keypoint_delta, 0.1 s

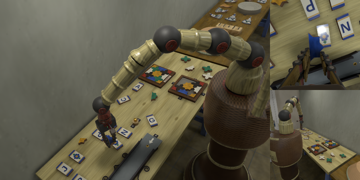R -218 1015 733, 0 100 0, 83 0 55, 28. Base. Camera 1963, -6 67 74, 100 8 0

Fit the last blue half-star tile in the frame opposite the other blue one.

R543498547502500512501499488 B500500500
